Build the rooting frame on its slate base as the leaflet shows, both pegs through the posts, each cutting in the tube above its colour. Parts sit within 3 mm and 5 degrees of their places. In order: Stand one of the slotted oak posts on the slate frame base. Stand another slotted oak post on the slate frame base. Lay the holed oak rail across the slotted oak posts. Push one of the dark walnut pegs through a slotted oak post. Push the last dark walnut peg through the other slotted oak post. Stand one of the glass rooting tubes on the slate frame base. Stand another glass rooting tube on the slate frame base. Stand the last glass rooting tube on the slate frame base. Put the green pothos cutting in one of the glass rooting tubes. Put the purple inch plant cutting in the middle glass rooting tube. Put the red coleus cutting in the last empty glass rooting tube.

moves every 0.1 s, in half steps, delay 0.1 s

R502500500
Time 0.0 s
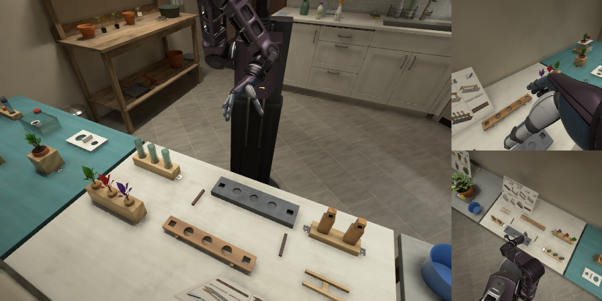C541 R510592391515572432401507485080t513490603i518589604m503590605r489590602l476588586e485515448

hold
Ri501500500r500491501l500498501
Rm501500500r500464495l502480506
Ri502500500m502500500r502447473l505455497
Rr502458456l506449473
Rr502481463l503469461
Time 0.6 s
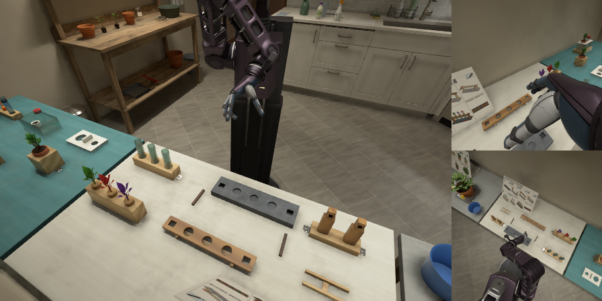C541 R510592391515572432401507485080t513490603i519589604m504590605r489552595l478564591e485515448

Rl501491471
Rl500500487
Rr500501496l501500495
R502496500
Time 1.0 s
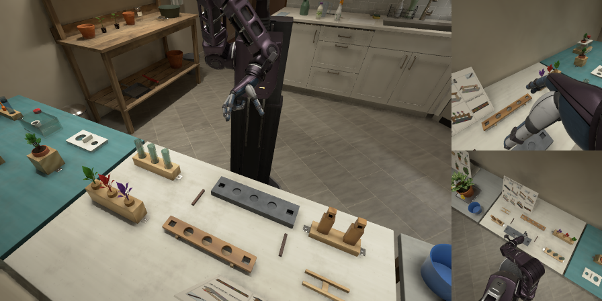C541 R510592391515572432401507485080t513489603i520589604m505590605r491533558l482533553e485515448

R502488500r500500498e500488500
R502476500e500474500
R502464502e500464500
R502454502e498458502
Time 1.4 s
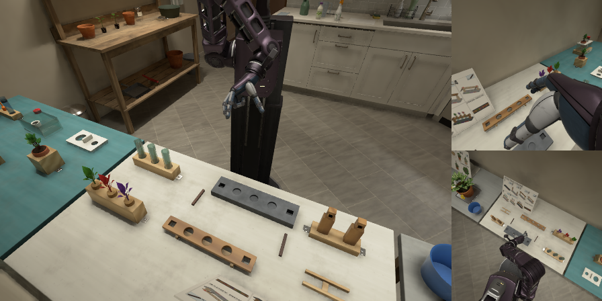C541 R510588391515572432401507485080t513489603i520589604m505590605r492533556l482532550e485510449

R502446500e496454506
R502452500e498456504
R502458500e500458500
R502460500e500460498
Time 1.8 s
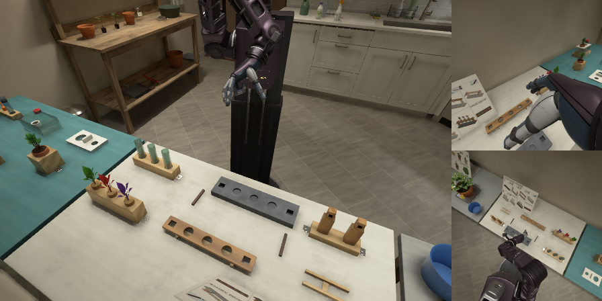C541 R510578391515572432401507485080t513489603i520589604m505590605r492533556l482532550e484503449

R502460500e500458500
R502458500e500458500
R502458500e500458500
R502462500e500460498
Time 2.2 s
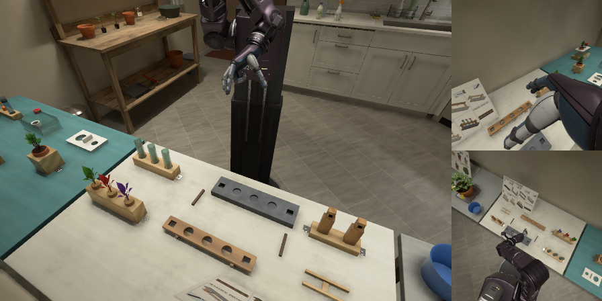C541 R510569391515572432401507485080t513489603i520589604m505590605r492533556l482532550e484493449

R502460500e500460500
R502458500e500460502
R502460500e500460500
R502462500e500460498
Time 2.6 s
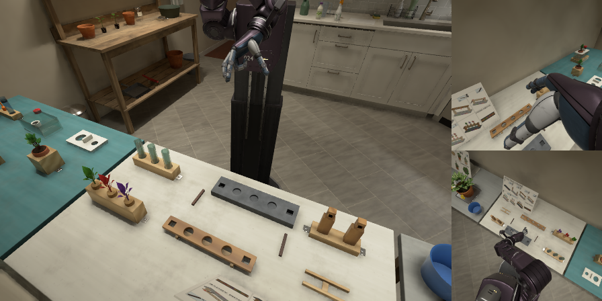C541 R510560391515572432401507485080t513489603i520589604m505590605r492533556l482532550e484485449

R502462500e500460498
R502460500e500458500
R502464502e502460498
R502472502e507464492
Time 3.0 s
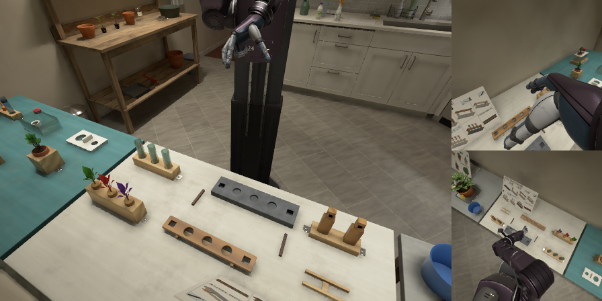C541 R510551391515572432401507485080t513489603i520589604m505590605r492533556l482532550e484476449

R502484500e504478494
hold
R502500500
hold
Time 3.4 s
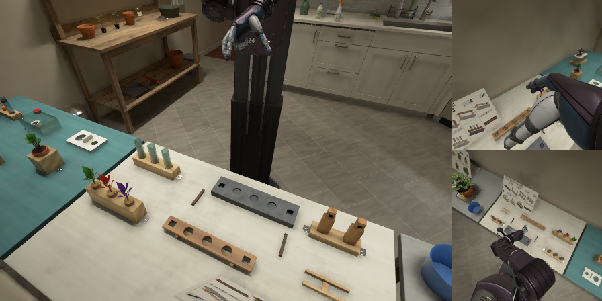C541 R510548391515572432401507485080t513489603i520589604m505590605r492533556l482532550e485471448

hold
B500500501
B502502507
B506507520
B511512534
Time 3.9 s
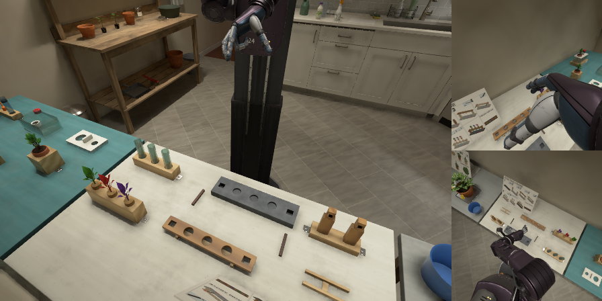C541 R511548391516572432402507484080t513489603i520589604m505590605r492533556l482532550e486471448

B515516547
B518520558
B520523566
B521524571
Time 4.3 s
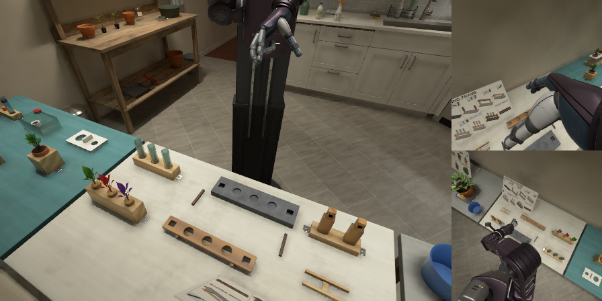C541 R530548382525572435405507471080t513489603i520589604m505590605r492533556l482532550e498471435

B522525573
B522525572
B521524569
B518521562
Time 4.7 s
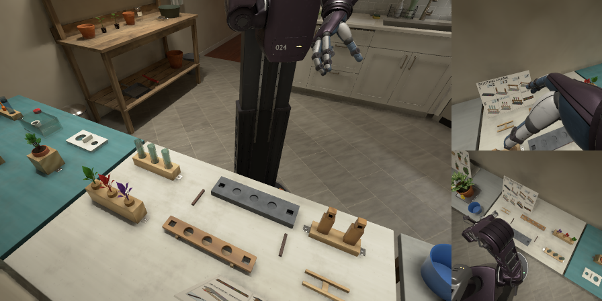C541 R564548373538572442413507451080t513489603i520589604m505590605r492533556l482532550e521471418

B516518554
B513514542
B509510528
B504505513
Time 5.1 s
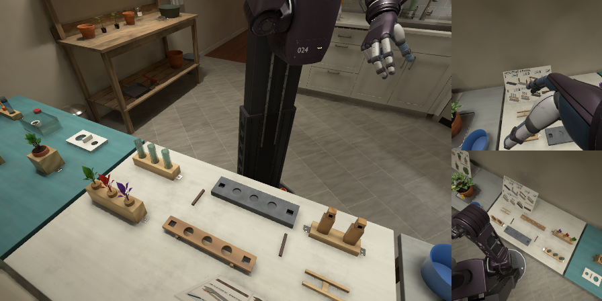C541 R592548371547572449422507437080t513489603i520589604m505590605r492533556l482532550e541471409

hold
hold
hold
hold
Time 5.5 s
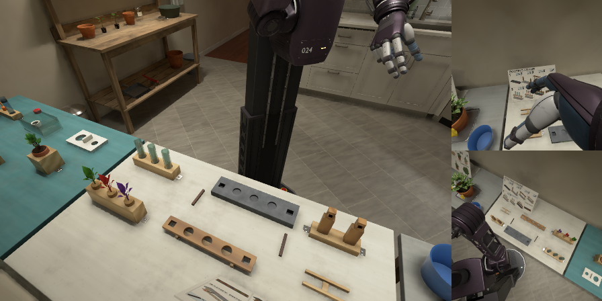C541 R595548372549572450424507436080t513489603i520589604m505590605r492533556l482532550e544471408

hold
hold
hold
hold
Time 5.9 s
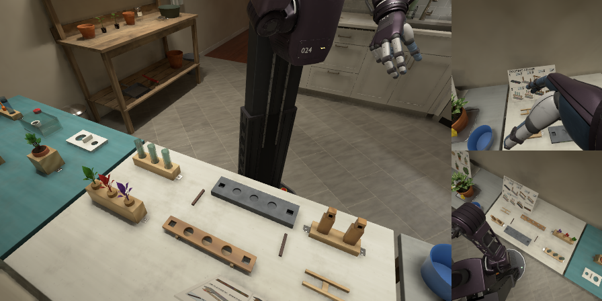C541 R595548372549572450424507436080t513489603i520589604m505590605r492533556l482532550e544471408

hold
R506510506506502494500
R515532519521504486500
R526556534540508475500e497524460
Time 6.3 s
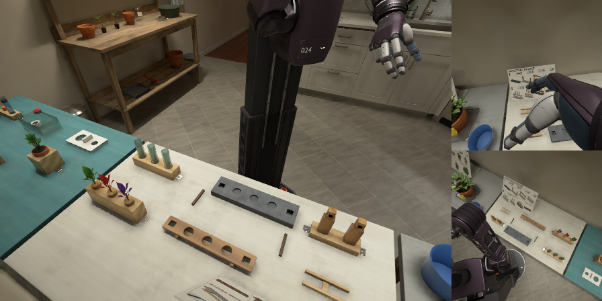C541 R595549372550572451424509436080t513489603i520589604m505590605r492533556l482532550e544471407

R536574553559516464500e496536444
R545582575575524455500e493550429
R555580596592534449500e488566417
R564564609606546448500e484582413
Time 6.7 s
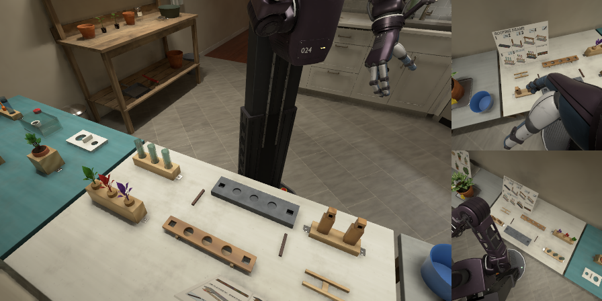C541 R603564384564573474425551458080t513489603i520589604m505590605r492533556l482532550e544479396

R570538611616558448500
R573508602622568455500
R572484580625572463500
R568468551625574469500
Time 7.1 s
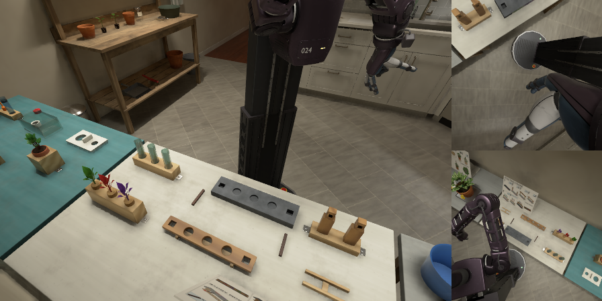C541 R618572408583555497451576544080t513489603i520589604m505590605r492533556l482532550e541498378

R561460518618572477500
R551460490608566482500
R538468473593558487500
R527480466575548491500
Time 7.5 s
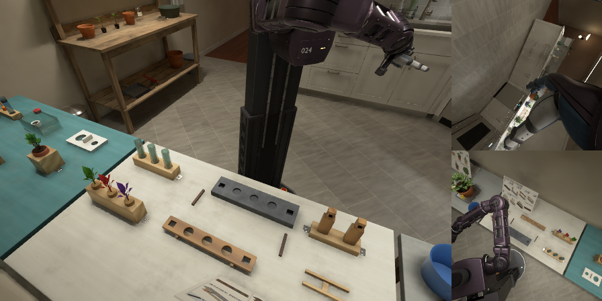C541 R631564412589544492503511599080t513489603i520589604m505590605r492533556l482532550e534521368

R518490467557534494500
R511496481534520497500
R505498492
R502498500502502498500
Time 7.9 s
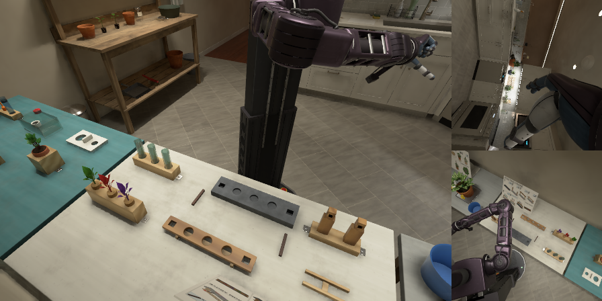C541 R635561405588545488529468590080t513489603i520589604m505590605r492533556l482532550e530535366

hold
hold
R502500504
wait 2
R504500506
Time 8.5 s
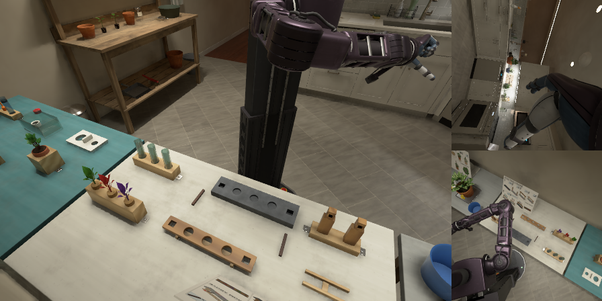C541 R635561405589545487530467590080t513489603i520589604m505590605r492533556l482532550e530535366

hold
hold
R502500504
hold
R502500502500502500500
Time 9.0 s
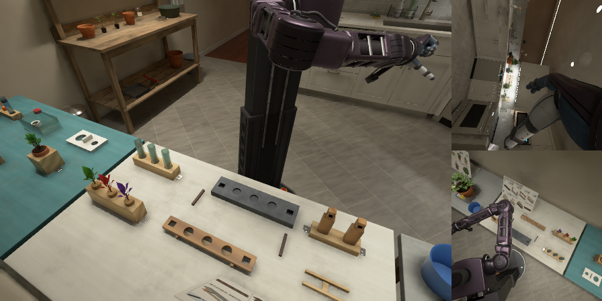C541 R635561406589545487529467590080t513489603i520589604m505590605r492533556l482532550e530535366

R502498496508506501500
R505498484524514500500
R509498465544526497500
R508504440562540497500e478562502
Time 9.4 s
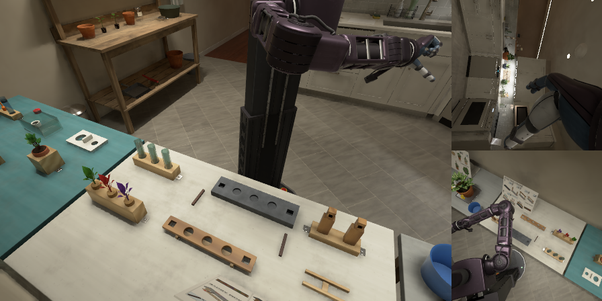C541 R636561403588546486536456582080t513489603i520589604m505590605r492533556l482532550e529537366

R500516416581552496500e466568505
R490534395595562493500e459584513
R471560376607572492500e452600525
R446594366613582492500e443606536
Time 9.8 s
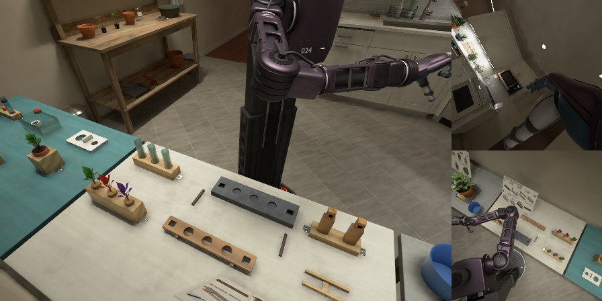C541 R635566383583554483556420521080t513489603i520589604m505590605r492533556l482532550e523552367

R418626366613590492500e438600546
R391654380609594494500e438592554
R367672404601596495500e437580560
R348678437588594498500e439568562
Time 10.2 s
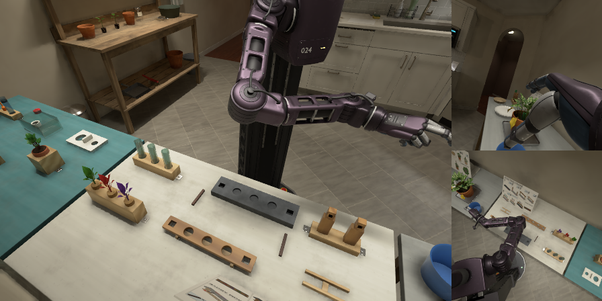C541 R615595355574565481532443425080t513489603i520589604m505590605r492533556l482532550e510573376

R344668468572590501500e443554560
R350646493558580506500
R365618510545568509500
R394588518533552510500
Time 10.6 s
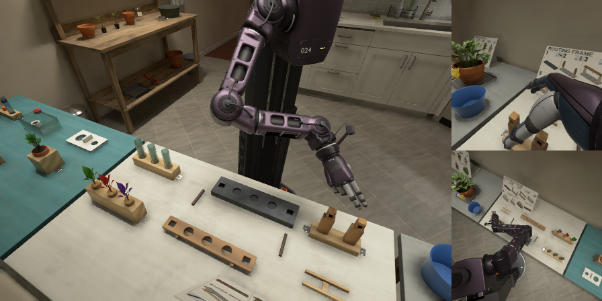C541 R581629348559577476475489404080t513489603i520589604m505590605r492533556l482532550e497585389

R431556517522534508500
R467526510510518505500
hold
hold
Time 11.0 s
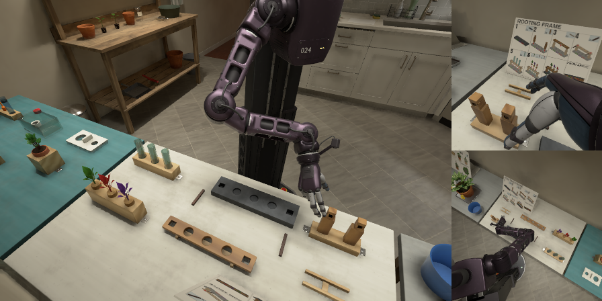C541 R568640351550583474454500411080t513489603i520589604m505590605r492533556l482532550e492588395

hold
hold
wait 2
R502498498
hold
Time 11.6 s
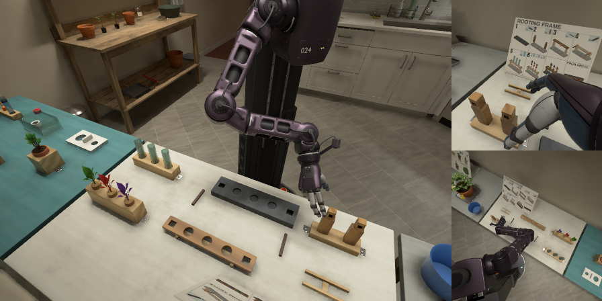C541 R568640351550583475454500411080t513489603i520589604m505590605r492533556l482532550e492588395

hold
hold
R497506512t500511501i500486501m500488500
R492516523i500485501
R488534531t500514501i500488500m500488500
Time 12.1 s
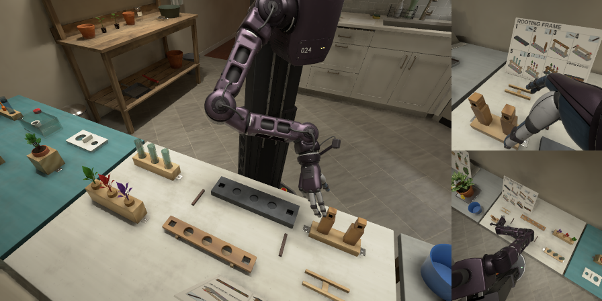C541 R568640351550583475455500411080t513492604i520585605m505587605r492533556l482532550e492588395

R488548527t500512500i500491500m500488500e497514518
R500552504t500506500i500495500m500490500e511514509
R512548479t500505500i500495500m500495500e526514500
R514534473t500504500i500498500e524510496
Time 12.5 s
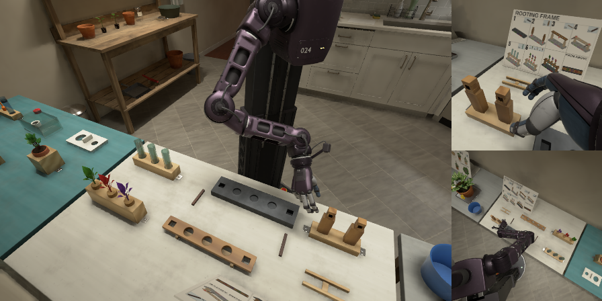C541 R566649355550583474455500411050t513508605i520570606m505570605r492533556l482532550e492591399

R512520479t501517498i499492499m500493498r500501498l500501499e517506493
R507508488t500504500i500497500m500497500r500501500l500501500
Rt500497500i500501500m500501500
Rm500503501r500500501l500500501
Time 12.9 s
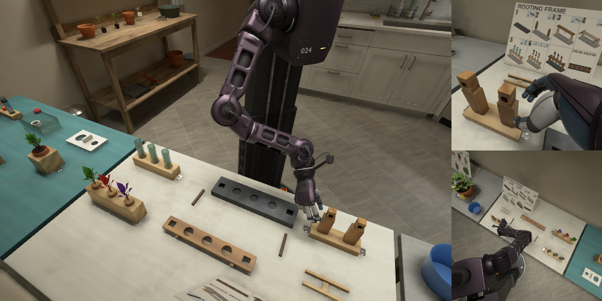C541 R568655350550583475455500411033t513518604i519564605m505565604r492534555l482533549e496593397

hold
R502500500t500505500i500495500m500495500
R508510497i500495500
R515520493i500495500m500495500
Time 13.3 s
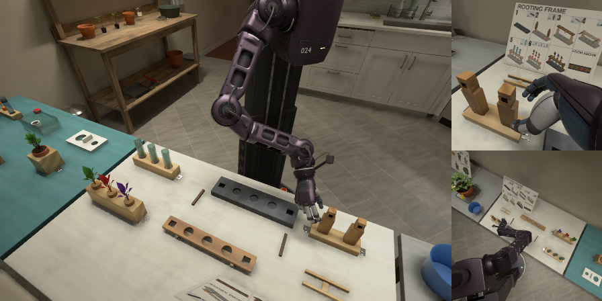C541 R568655350550583475455500411041t513512605i520566605m505566605r492534556l482533550e497593397

R519528491t500503500i500499500m500499500
R521530491t500507499i500497499m500497499r500500498l500500498
R519524493t500502500i500499500m500498500r500500499l501500500
R514520495t500505499i500496500m500496499r500500499l501500499
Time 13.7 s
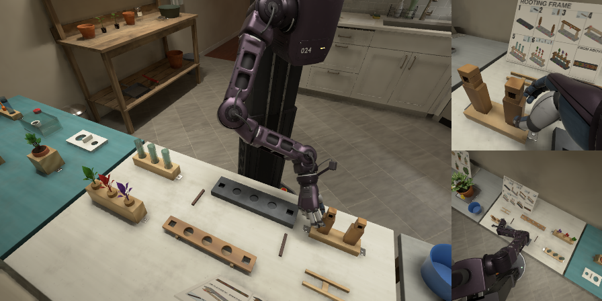C541 R571660348550583475455500411030t513519604i520561605m505562605r492534555l482533550e502596398

R512518495t499500500i500501500m500500501r500500501l500500501
R510514497t500505499i500498500m500498500r500499500l500500499
R506508498t500499500i500499500m500500501r500500501l500500501
Rt500504499i500497500m500497499r500500499l500500499
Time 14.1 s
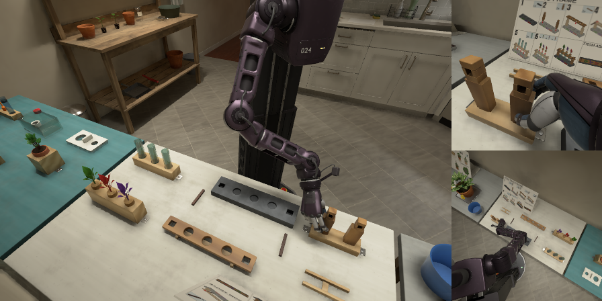C541 R574664347550583475455500411025t513522604i520559605m505559605r492534555l482533550e506598398

Rt501508498i500495499m500495498r500500498l500500498
Rt501510498i500495499
Rt500496502i500501501m500501501r500500501l500500501
Rt500496501i500501500
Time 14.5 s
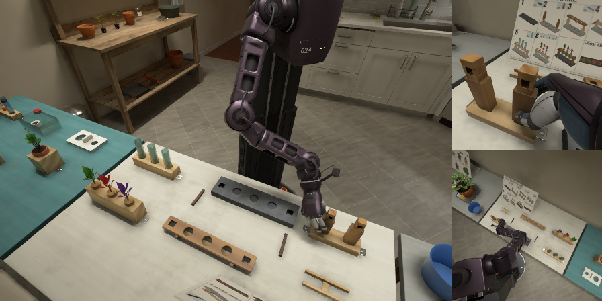C541 R574665347550583475455500411017t513526603i520556605m505556604r492533553l482533548e507598398

Rt500502500i500499500m500499500
Rt501510498i499494499m500495499r500500498l501500498
Rt501511497m500494498
R502498500i499494499
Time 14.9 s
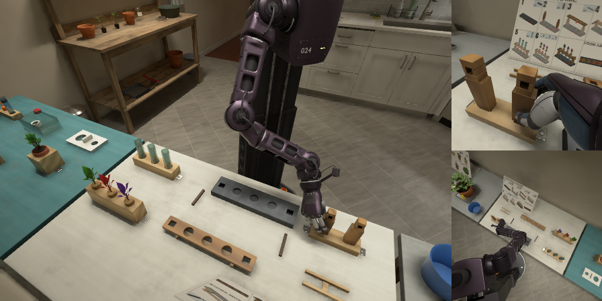C541 R574665347550583475455500411017t513526604i520556605m505556605r492534555l482533549e507598398

R502488502t500510497m500495498r500500498l500500498
R502476502r500500498
R502468500r500500498l500500498e487486489
R500464500r500500498l500501498e485484487
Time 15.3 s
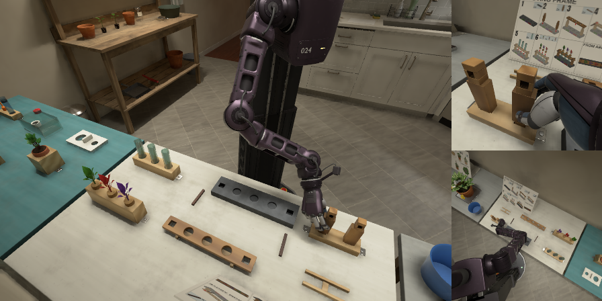C541 R574662347550583475455500411016t513526604i519555605m506555605r492533552l482533546e505597398

R502464502e485486489
R502468502r500501498l500501498e488488493
R502480500e492492495
hold
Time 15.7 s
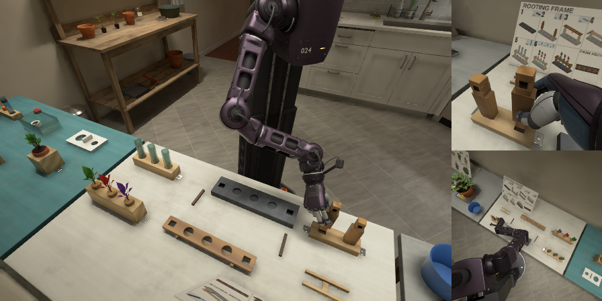C541 R574655347550583475454500411016t512526604i519555605m506555604r492534549l482534544e503594396

R502500502
Rt502509498m499495499r500501499l500501499
hold
hold
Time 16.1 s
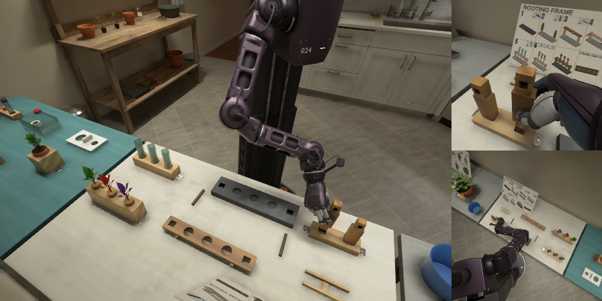C541 R574654347550583475455500411016t513526604i519555605m505555605r492534548l482535543e502594395

R487500513498500500500
R472500526t500510497r499501499
R453498541496502500500
R438498554496504498500
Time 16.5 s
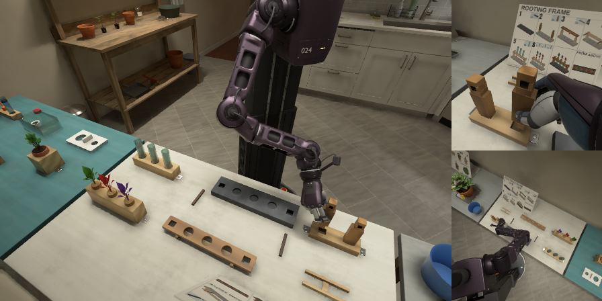C541 R571654349550583474455499411016t513526604i519555605m505554605r492535547l482535542e499594397

R429500559496504498500e435484533
R431502559e437486539
R448508546496502500500e453496543
R468514530e474502532
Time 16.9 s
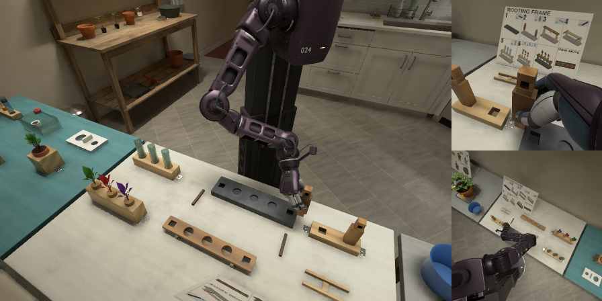C541 R556654361550581471452498412016t513526604i519555605m505554605r491536547l482535542e486592405

R485520515
R496522506
R500514502
hold
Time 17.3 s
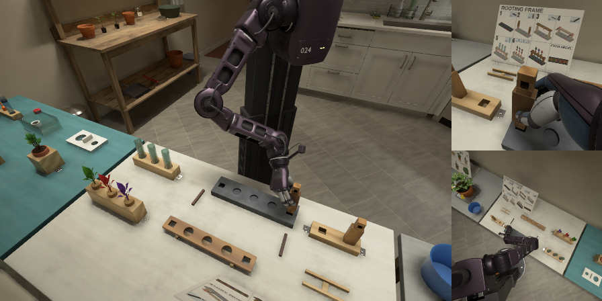C541 R552658365550581469452497413016t513526604i519555605m505554605r491536547l482535542e483593410

hold
hold
R502500500500498502500
R502502498
R502502498500498504500
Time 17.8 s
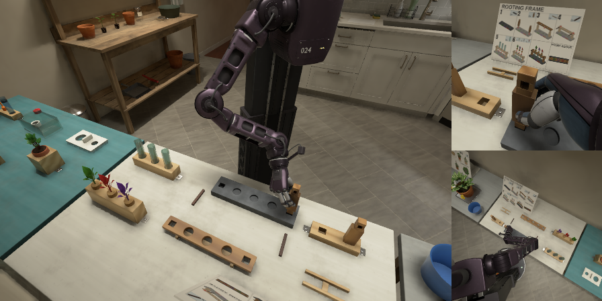C541 R551659365550581470452496412016t513526604i519555605m505554605r491536547l482535542e483593410

R502502500500498504500
R502506500
R502508502
R500510502
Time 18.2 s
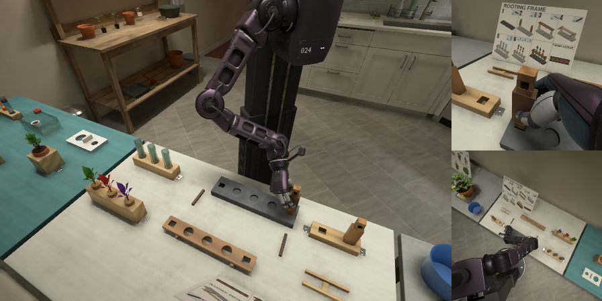C541 R552660365549582470453495412016t513526604i519555605m505554605r491536547l482535542e484593409

R500510500
R502510500
R502510500
R502510500
